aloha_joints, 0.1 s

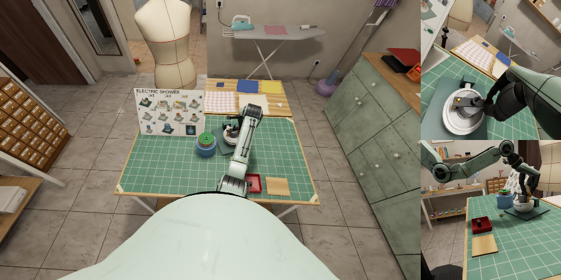R joints 16 29 80 7 -73 -10, 748 -144 1004, 0 1 -100, 100 -10 0, 7, tips 18 37 148, 22 73 151, 8 53 77, -13 50 68. Torso joints 780. Camera 104 4 1750, 58 3 -81, 5 -100 0
[0.276, 0.506, 1.402, 0.119, -1.274, -0.171, 0.06, 0.018, 0.037, 0.148, 0.022, 0.073, 0.151, 0.008, 0.053, 0.077, -0.013, 0.050, 0.068, 0.780]

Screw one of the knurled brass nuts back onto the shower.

[0.212, 0.491, 1.427, -0.103, -1.285, 0.163, 0.00, 0.023, 0.053, 0.143, 0.024, 0.055, 0.144, 0.008, 0.054, 0.076, -0.013, 0.052, 0.068, 0.780]
